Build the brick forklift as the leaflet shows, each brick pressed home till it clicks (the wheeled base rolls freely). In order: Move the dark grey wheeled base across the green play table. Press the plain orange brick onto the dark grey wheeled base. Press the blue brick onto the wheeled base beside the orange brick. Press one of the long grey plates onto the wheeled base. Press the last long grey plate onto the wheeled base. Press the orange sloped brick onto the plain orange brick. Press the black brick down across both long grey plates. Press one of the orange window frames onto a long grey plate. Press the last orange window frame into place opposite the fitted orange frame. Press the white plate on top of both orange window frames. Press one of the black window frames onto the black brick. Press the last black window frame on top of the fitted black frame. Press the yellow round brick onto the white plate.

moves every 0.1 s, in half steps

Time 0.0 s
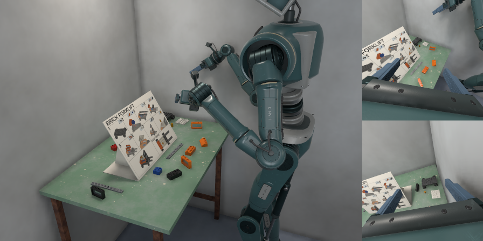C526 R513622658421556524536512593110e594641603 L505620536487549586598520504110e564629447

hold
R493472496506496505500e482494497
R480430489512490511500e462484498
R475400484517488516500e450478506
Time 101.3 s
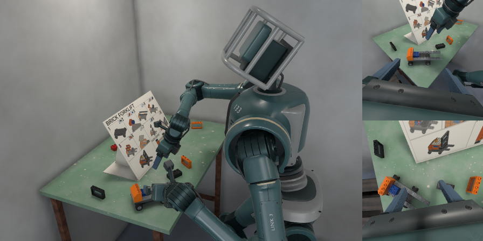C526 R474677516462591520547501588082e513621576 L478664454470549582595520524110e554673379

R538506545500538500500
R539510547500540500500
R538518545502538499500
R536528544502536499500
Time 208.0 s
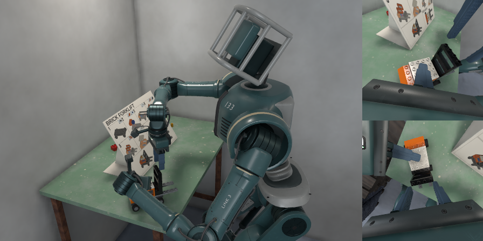C526 R474668495498600499464500593052e483615570 L456681488511558581599500487000e511669403

hold
hold
R500500500
hold
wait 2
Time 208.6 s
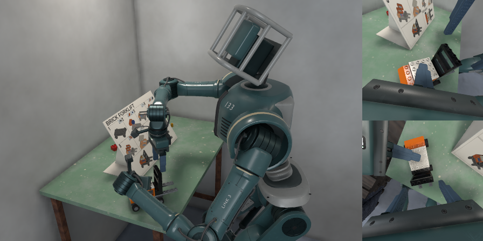C526 R474668495498600499464500593080e483616570 L456681488511558581599500487000e511669403

R498506499498500507500 L500502500
R496514499496500514500
R493522498492500521500 L500504500
R491526496489500528500e506506519
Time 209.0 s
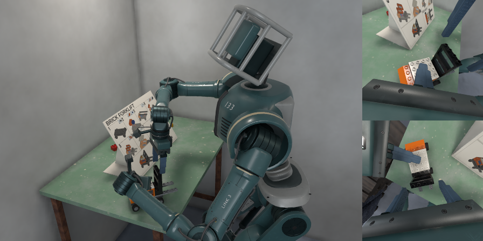C526 R473670495489599496464500593080e483616572 L456681488511558581599500487000e511669403

R491530496488500531500e506506521
R491528496486500531500e507514519
R493530496487500529500
R493532498490500524500
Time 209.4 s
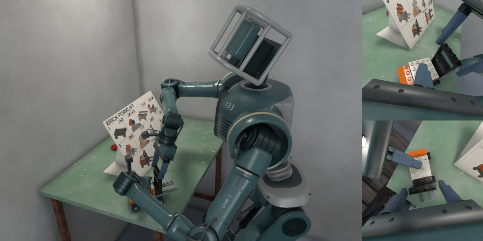C526 R471676494468594488464500593080e485619575 L456681488511558581599500487000e511669403

R496536499494500514500
R498538499496500507500
R500534500
R500524500
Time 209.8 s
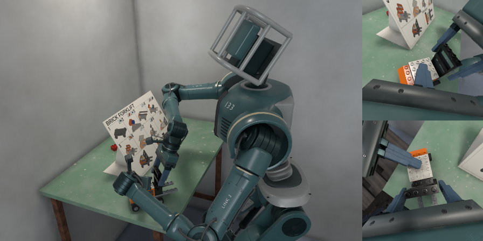C526 R470684494461591485464500593080e486624576 L456681488511558581599500487000e511669403

R500512500
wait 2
R498500501500500500460
R498500501500500500460
R500500500500500500460
R500500500
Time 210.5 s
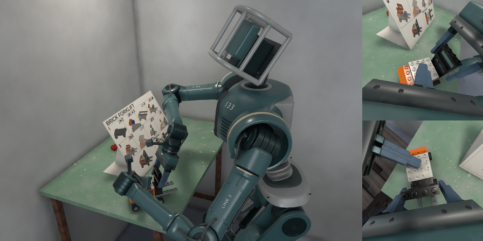C526 R470685494461591485464500593080e486625576 L456681488511558581599500487000e511669403

hold
R500500500500500500460
R500500500500500500460
R500500500500500500490
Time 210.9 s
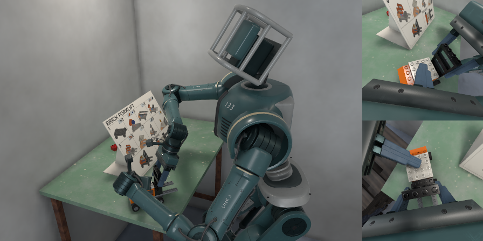C526 R470685494461591485464500593064e486625576 L456681488511557581599500487000e511669403

R500500500500500500490
R500500500500500500490
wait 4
R500504500
R500508500
R501510502501500498500
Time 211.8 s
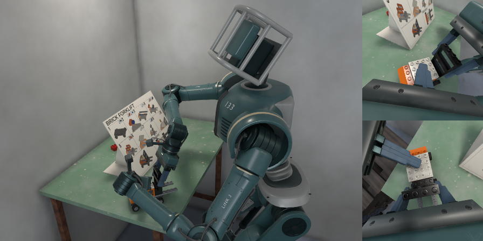C526 R470685494461591485464500593064e486625576 L456681488511558581599500487000e511669403

R501514502
R501516502
R501520502
hold
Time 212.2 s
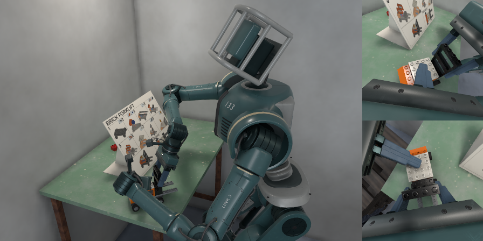C526 R470685494461591485464500593064e486626576 L456681488510558581599500487000e511669403

R502522501
hold
R502524501503502495500
hold
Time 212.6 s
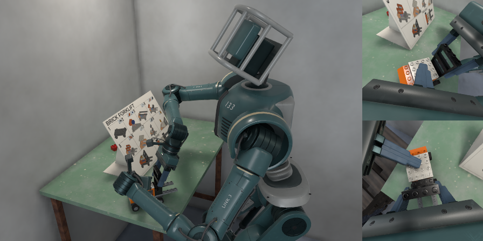C526 R470685494461591485464500593064e486626576 L456681488511558581599500487000e511669403

hold
R502522501501500496500
hold
R502516501501500498500
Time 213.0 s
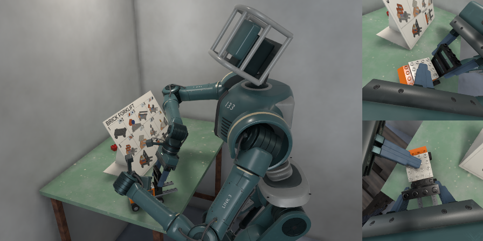C526 R470685494461591485464500593064e486626576 L456681488511557581599500487000e511669403

R500510500
R500506500500500500500
R499502498
R500500500
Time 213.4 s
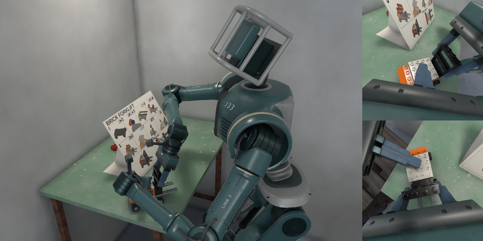C526 R470685494461591485464500593064e486626576 L456681488511557581599500487000e511669403

R500500500500500500512
hold
hold
hold
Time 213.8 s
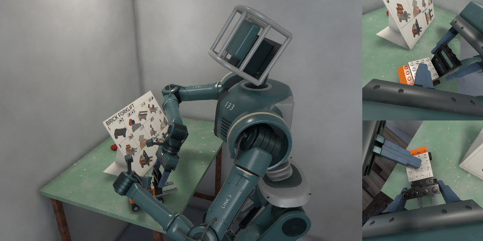C526 R470685494461591485464500593076e486626576 L456681488511558581599500487000e511669403

hold
hold
R500476500e497480503 L501482496
R500448500e495464504 L502464485498502501500
R499416498e494450502 L503458453494502502500
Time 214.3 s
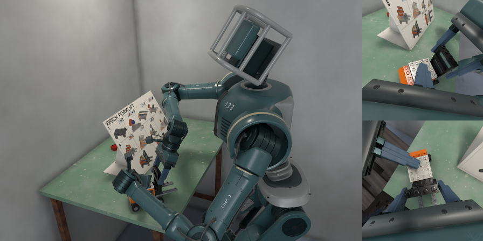C526 R470680494461591485464500593076e485622576 L456678487511558581599500487000e510668402

R500398500e496444501 L506470419488500501500
R499386502e497438503 L508480398486500502500
R501388510500500500460e503438510 L509484393486500502500e516478462
R498404538500502500460e517446537 L507484394486500502500e527468442
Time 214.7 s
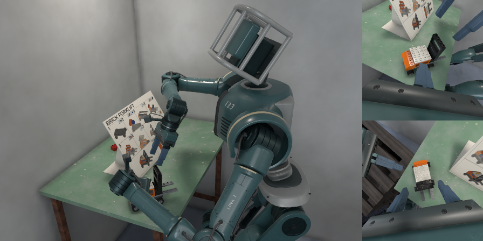C526 R470657495461591485464500593074e485609577 L457672468510565575599500486000e514663392

R495426570501504502461 L509488393486500502500
R492454596499506504500 L507486396486500502500
R494478610499506504500 L507486402487502499500
R495496618499508502500 L507488415487502499500
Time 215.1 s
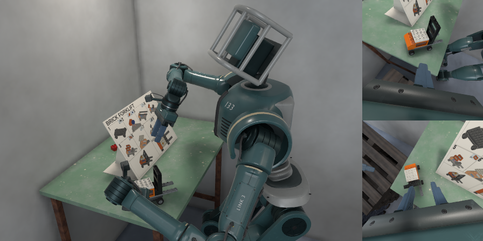C526 R470646513458590486468500595037e495605595 L459669446509572569599500487000e519654379

R496502618499508502500 L504490428490500501500
R502506616501510502500 L503494445492500502500
R507504617501512502500e605510582 L502496458494500500500
R509504618500512500500e618506576 L502498477
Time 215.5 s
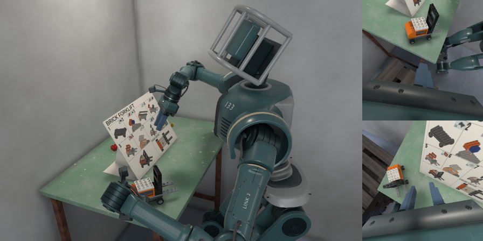C526 R470647537456589488474500597035e515608615 L460668434509576564599500487000e523649374

R512504619502514499500
R515506618502516499500
R515504618502516499500
R517504618501516498500
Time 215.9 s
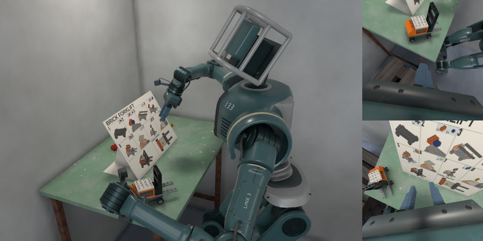C526 R474648562455589493484500599035e541610626 L460667432509576564599500487000e523649374

R515504618501518498500
R514504619500520500500
R512502619500522500500
R508502621502522499500
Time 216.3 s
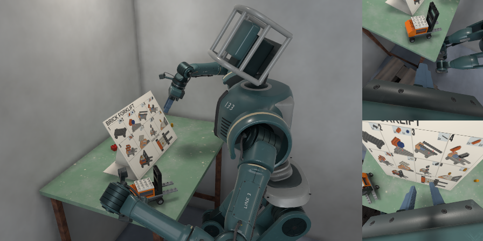C526 R477648586455589499498500600035e563611628 L460667433509576564599500487000e523649374

R505502619502522499500e559504495 L500500500
R505502619500524500500e546504493
R503502620500526500500e536504496
R501502618500526500500e524502495
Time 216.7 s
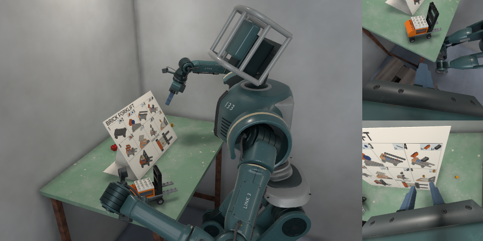C526 R478649611456589506515500599035e574612626 L460667433509576564599500487000e523649374

R499504619500526500500e513502496
R501506618502526499500
R501510618502526501500
R500522615501526502500
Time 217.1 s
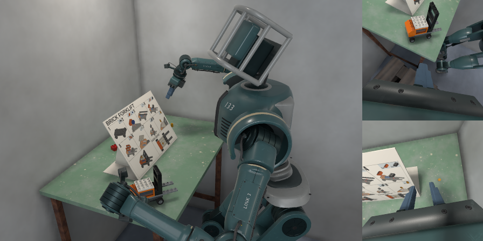C526 R479650636458589515533500594035e576612626 L460667433509576564599500487000e523649374

R499540606500524500500
R498566580502518499500
R498592551502512501500
R498610521
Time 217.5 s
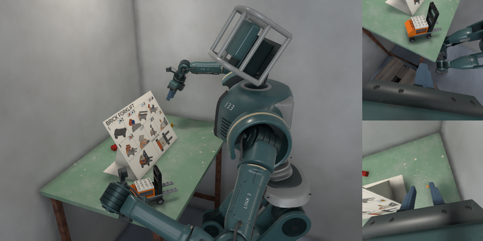C526 R479663654460589521546500589035e574611626 L460667433509577564599500487000e523649374

R499614504e485506504
R499608498e481508506
R499596498
R499578498
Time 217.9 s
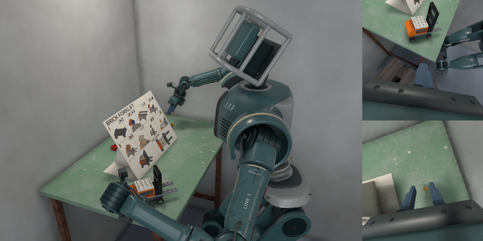C526 R479685655460589521546500589035e570612627 L460667433509577564599500487000e523649374

R499562498
R499542498
R502528499
R500512500
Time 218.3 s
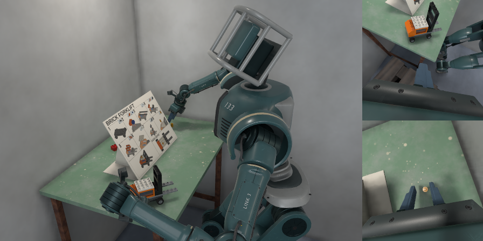C526 R479695655460589521546500589035e566613627 L460667433509577564599500487000e523649374

hold
hold
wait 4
R504512501499500498500
R509524502
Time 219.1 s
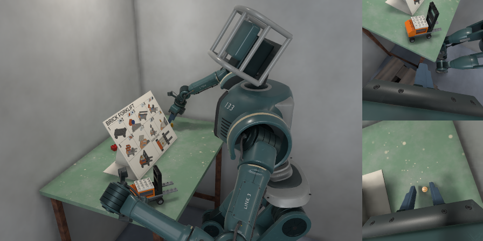C526 R479697655460589521546500589035e566613627 L460667433509577564599500487000e523649374

R508528500
R504524499500500500490
R502520499
R500514500
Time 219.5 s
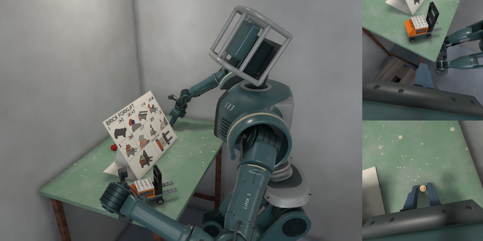C526 R480702655460589521546500589025e564613628 L460667433509577564599500487000e523649374

hold
R500502500
R500500500500500500475
hold
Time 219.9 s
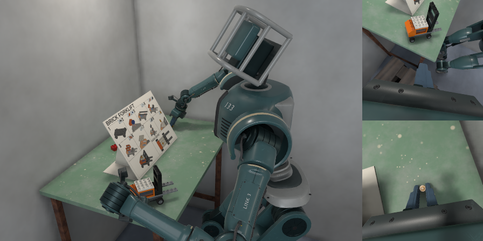C526 R480703655461589521546499589015e563613628 L460667433509577564599500487000e523649374

hold
hold
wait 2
R500476500
R500448500
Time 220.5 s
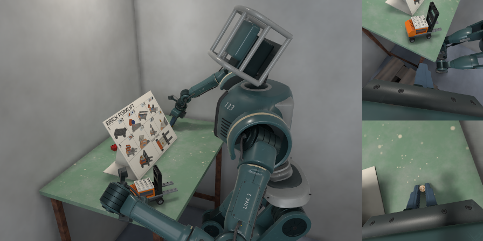C526 R480701655460589521546500589015e564613628 L460667433509577564599500487000e523649374

R501418502
R502400499
R502388493e540498495
R503388482499502498500e532502497
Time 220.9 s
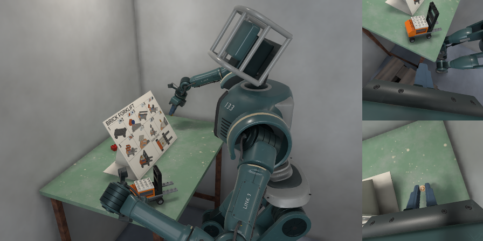C526 R480684655460589521546500589015e572611626 L460667433509577564599500487000e523649374

R505398461496502495500e524502495
R510408441496504493500e513500496
R513422423495504491500
R510432412495504491500
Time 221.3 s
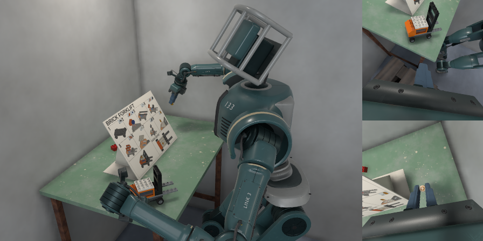C526 R482661643465591520548500588015e576612626 L460668433509577564599500487000e523648374

R504450399496504493500
R497466390
R490482386500500500500
R486494385501498502500
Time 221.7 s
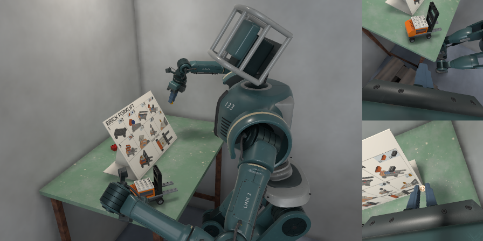C526 R482653621467593520550499587015e572611626 L460667433509577564599500487000e523648374

R481504385501496504500
R480508387501496504500
R478512388502496506500
R476516388502496508500
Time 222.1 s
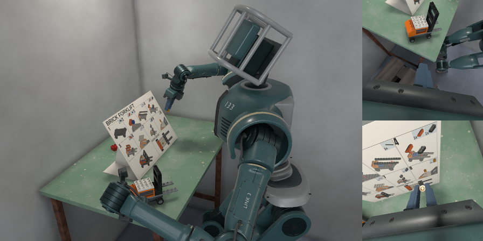C526 R478654597464591520548499588015e559611628 L460667433509577564599500487000e523648374

R476518388502494508500
R474520389502494508500e390508486
R474522389502494508500e382506474
R474522389502494508500
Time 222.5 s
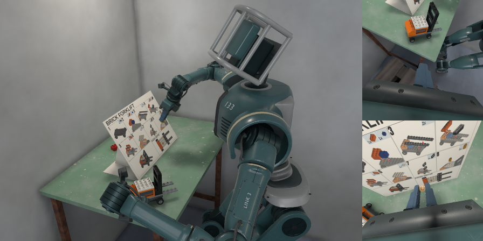C526 R472658574458588521544499590015e536613625 L460667433509577564599500487000e523649374

R474522389502494508500
R474522389502494508500
R476520388502496508500
R478516388502496506500
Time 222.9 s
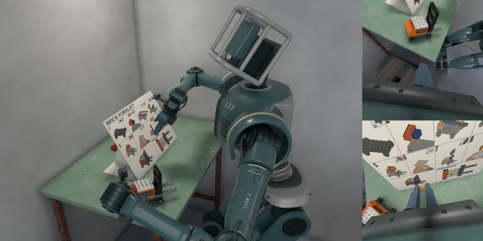C526 R466663551453585522541500591015e511617612 L460667433509577564599500487000e523649374

R480514387e401510404
R479510385e412502396
R481506385499498498500e423488391
R485506384499498496500e434472388
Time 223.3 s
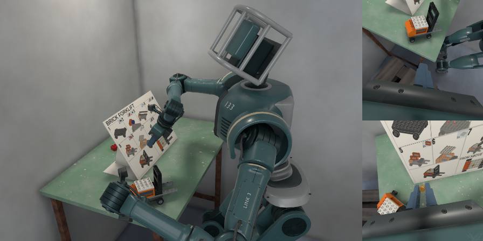C526 R462665528452585522540499592015e492618590 L460667433509577564599500487000e523648374

R488504385496498495500e447464390 Le501506502
R488502385496500495500e458478391
R488508387496502493500
R487514391496502493500
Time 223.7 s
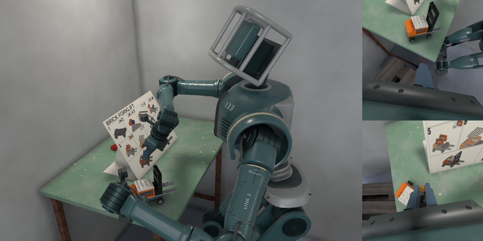C526 R458666504455587521540499591015e482613567 L460668433509577564599500487000e523649374

R490530407496500495500
R493542425496500495500
R495548454
R497546476
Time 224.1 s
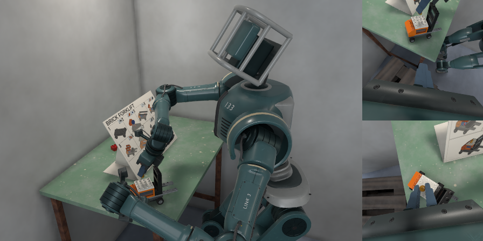C526 R457673489459589520541499591015e480619552 L460667433509577564599500487000e523649374

R498534492
R499522498
R501510502
R501504502
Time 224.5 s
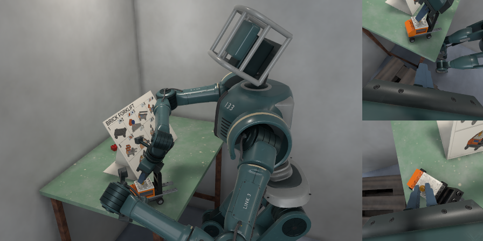C526 R456679487459589519541499591015e481621551 L460667433509577564599500487000e523649374

hold
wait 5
R498502499
R498506499
R499508498
